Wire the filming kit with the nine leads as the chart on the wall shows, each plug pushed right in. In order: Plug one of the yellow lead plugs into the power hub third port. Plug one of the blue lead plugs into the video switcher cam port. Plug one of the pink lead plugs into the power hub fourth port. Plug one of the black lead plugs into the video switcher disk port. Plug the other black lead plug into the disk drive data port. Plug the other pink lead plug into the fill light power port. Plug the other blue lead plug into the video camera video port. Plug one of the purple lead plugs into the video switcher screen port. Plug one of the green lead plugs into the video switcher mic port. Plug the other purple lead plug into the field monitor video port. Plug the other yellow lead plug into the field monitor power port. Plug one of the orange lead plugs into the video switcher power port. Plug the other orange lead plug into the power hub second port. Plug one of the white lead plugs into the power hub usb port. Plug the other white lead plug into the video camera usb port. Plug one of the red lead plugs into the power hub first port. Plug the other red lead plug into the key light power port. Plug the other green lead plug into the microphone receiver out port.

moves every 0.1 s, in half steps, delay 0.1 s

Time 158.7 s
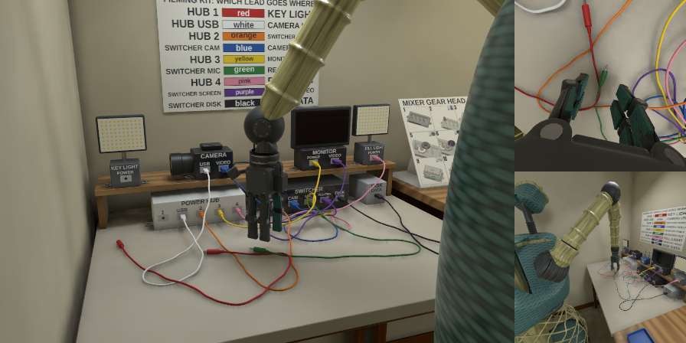C515 R504589465500600499548500587050e569432450

hold
R493512504500500500471
R488526507
R485536508500502500500
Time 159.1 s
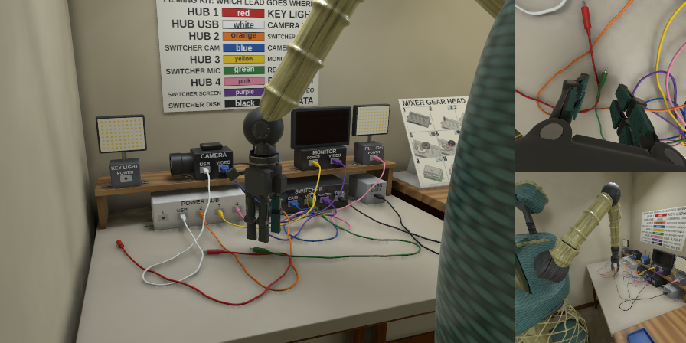C515 R502591465500600499548500587040e568432450

R490540507
R495536503
R498528499
R501514498
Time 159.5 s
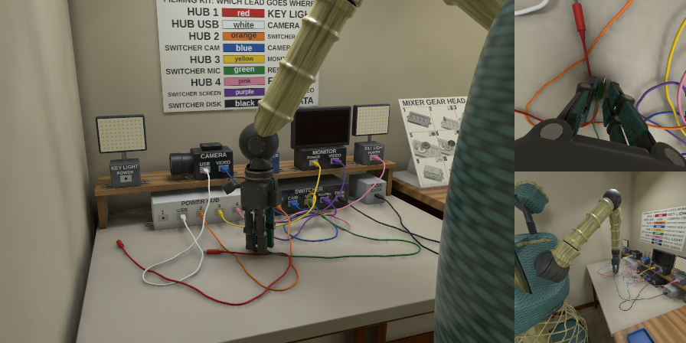C515 R500599467500600499549500587021e562438452

hold
hold
R500500500500500500479
hold
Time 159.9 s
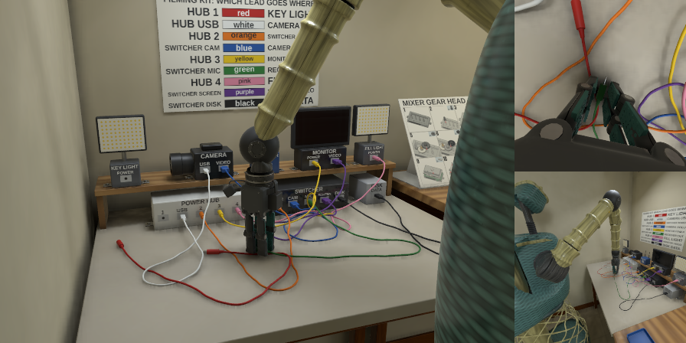C515 R501600466500600500549500587021e561439452

hold
hold
hold
hold
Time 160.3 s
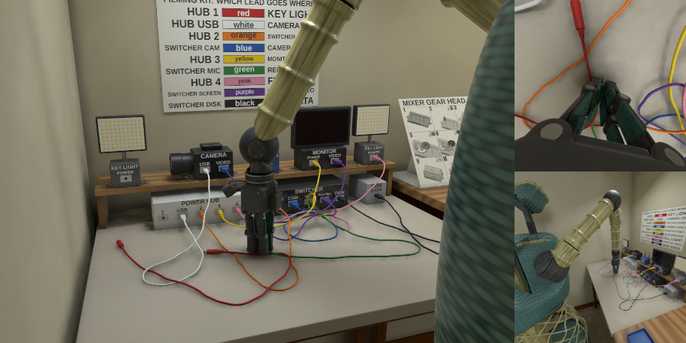C515 R501600466500600499549500587011e561439453

R501486498502498501500
R499474496502494501500
R497478489500482500500
R497490482498468499500
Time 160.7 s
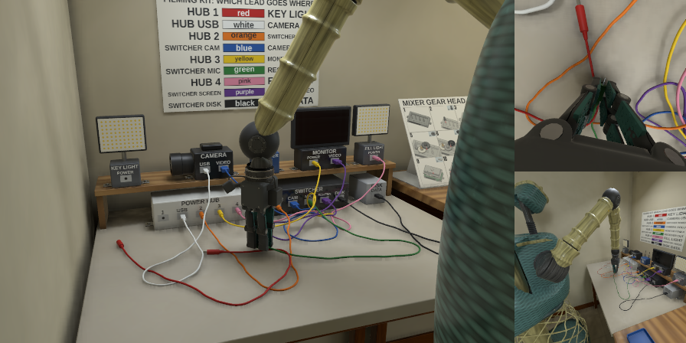C515 R500597466500600500546500589011e562437451

R496498478500460500500e514506516
R495500474500456500500e510506515
R497500472500454500500e509506513
R501500475500452500500
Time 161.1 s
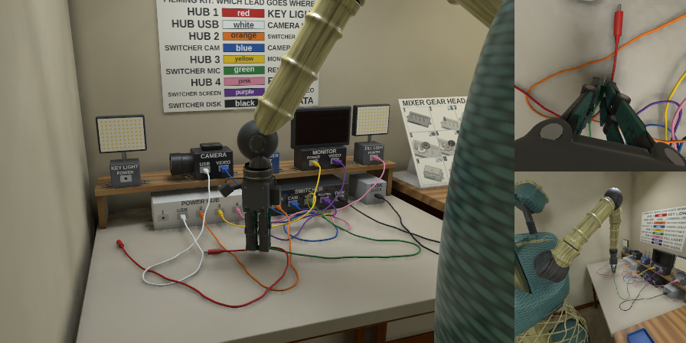C515 R499596461500600500516500599011e565438454

R505502476500452500500
R505504476500454500500
R504504478500460500500
R503506482498466499500
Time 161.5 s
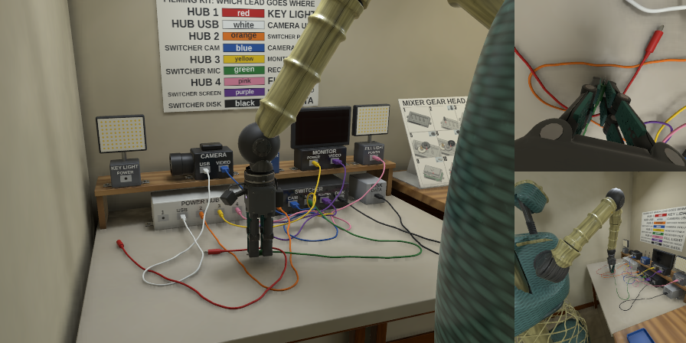C515 R500597456500600500480500598011e567439456

R503514490498478499500
R503520497500490500500
R501514498
R499504498
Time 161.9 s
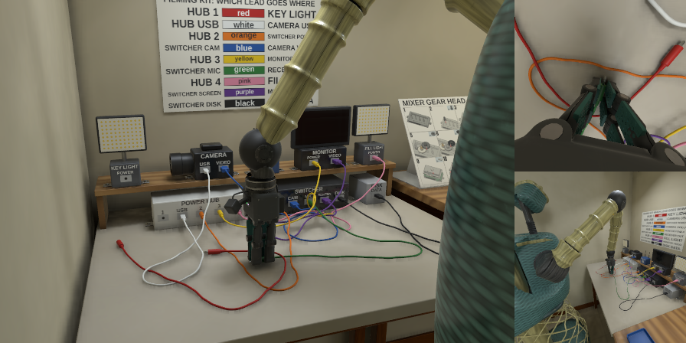C515 R501600454500600500467500594011e567441458

hold
hold
R500500500500500500514
hold
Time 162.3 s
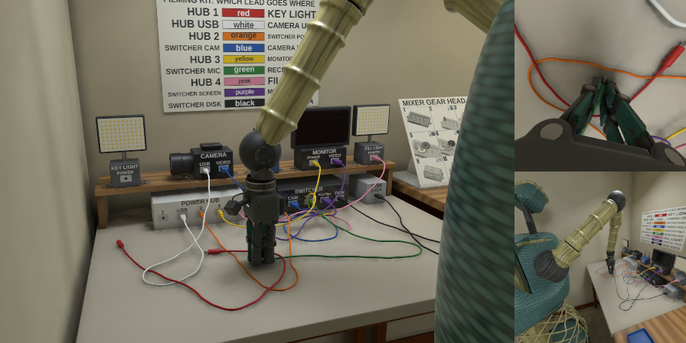C515 R501600453500600500467500594011e566442458

hold
hold
R500496500
R500478500e518492503
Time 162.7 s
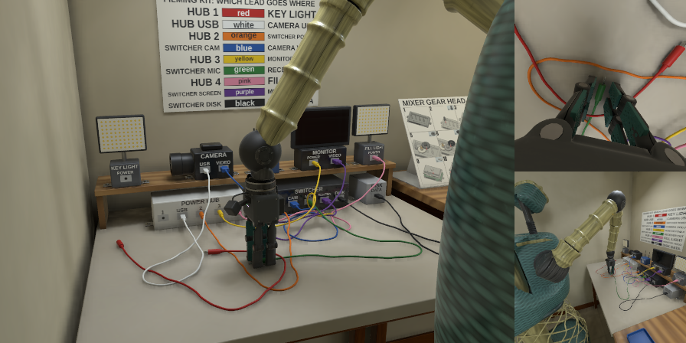C515 R501600453500600500467500594025e566442458

R496460501e529484502
R483454510500504500500e525486501
R462458518500510500512e510494501
R437472532500518500500e487512503
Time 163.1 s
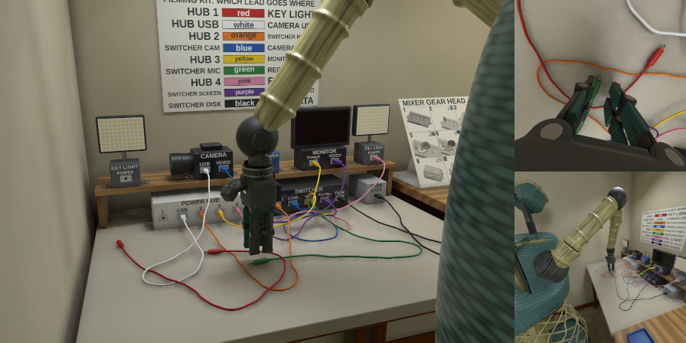C515 R498592455500600500469500595026e571439458

R422488540500524500515e468526503
R425496537500522500500e462530504
R437498530500518500504e466526501
R457498521500514500500e475518499
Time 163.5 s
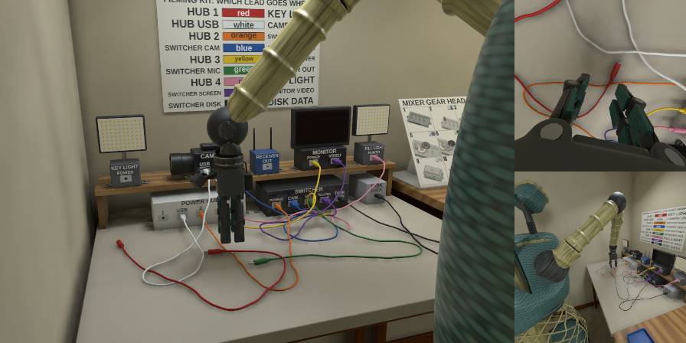C515 R482589463500600500484500599049e566443459

R473498513502508501500e484510500
R486498506e492502498
Re498500499
hold
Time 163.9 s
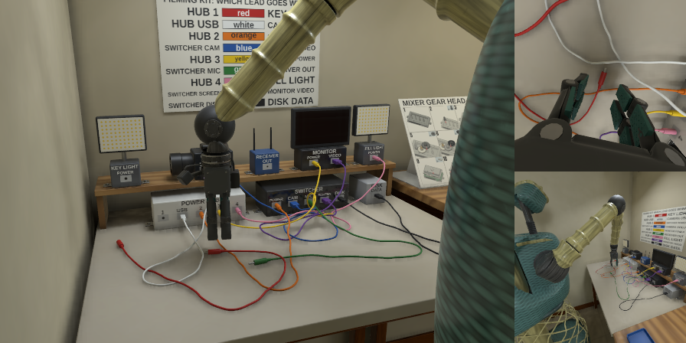C515 R477589466500600500490500599050e562446459

hold
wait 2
R502518501500502500470
R504536501500504500500
R502544501
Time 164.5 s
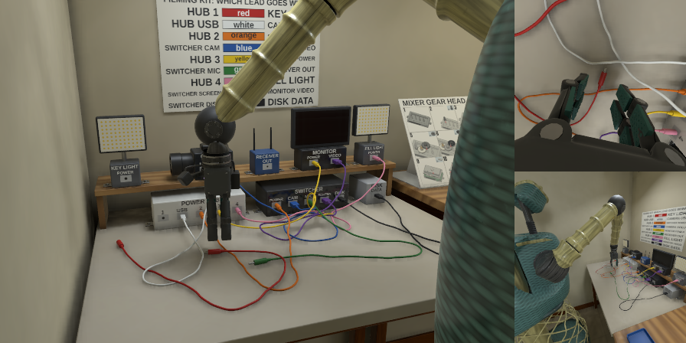C515 R478590466500600500490500600049e561446459

R502540501500502500500
R502532501
R501522498
hold
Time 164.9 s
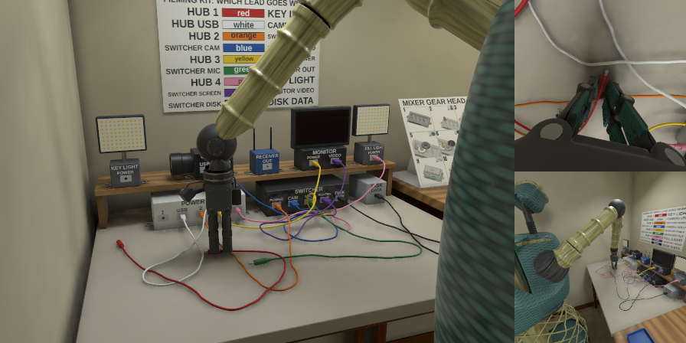C515 R478599466500600500492500600020e557451460

hold
R501500498
R500500500500500500480
R500500500
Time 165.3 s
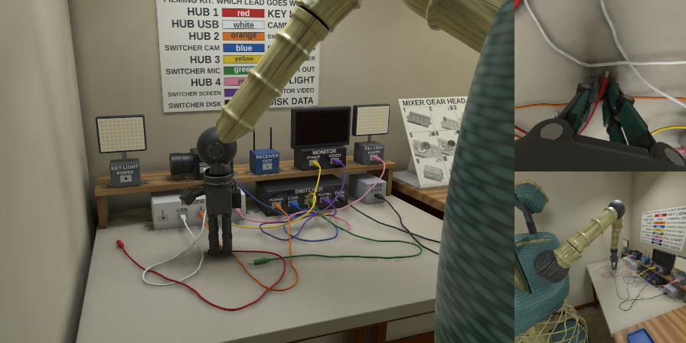C515 R478600466500600500492500600020e556452460

hold
hold
hold
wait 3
R501480498500504500500
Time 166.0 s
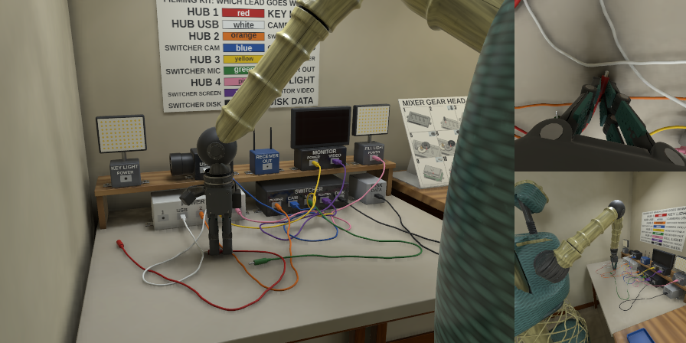C515 R478600466500600500492500600011e556452460

R503458497500512500500
R506432493500518500500
R508414492500522500500
R508404494500526500500e544442475
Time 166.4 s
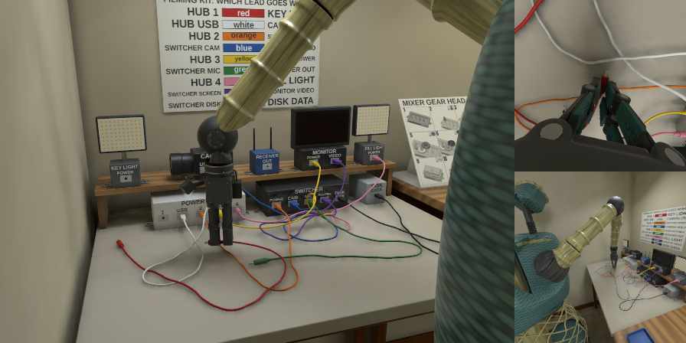C515 R479592465500600500500500600011e559445457

R508402494498526499500
R504404493498528499500
R496408493498534499500
R473428492501542498500
